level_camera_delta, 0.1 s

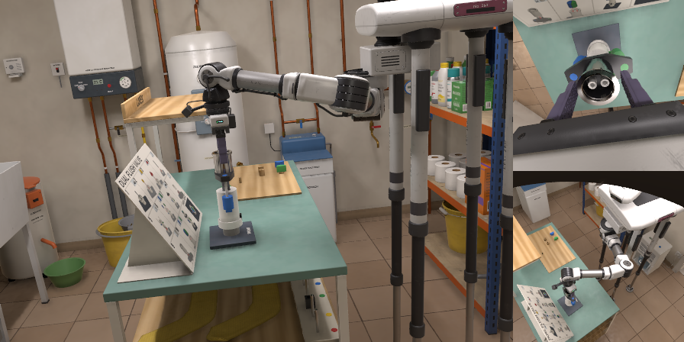R -127 324 1310, -1 100 0, -13 0 99, 66. Base. Camera 572, -3 28 96, 100 10 0

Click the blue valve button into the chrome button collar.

R500489500500500500500 B500500500
